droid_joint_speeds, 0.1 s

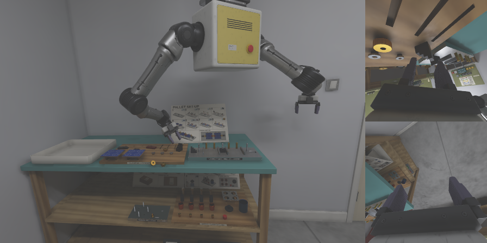R joints -54 0 72 113 51 -90 -11, -119 -560 1038, 1 0 -100, -76 -65 -1, 94. L joints 10 42 -55 100 69 -84 33, 223 206 904, -54 -26 -80, -4 -94 34, 42. Torso joints 760. Base. Camera -714 638 1228, 87 -45 -20, -47 -88 -4

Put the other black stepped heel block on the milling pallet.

[0.00, 0.00, 0.00, 0.00, 0.00, 0.00, 0.00, 0.00, -0.02, 0.13, -0.22, 0.41, -0.66, 0.26, -0.50, 0.56, 0.000, 0.000, 0.000, 0.00]
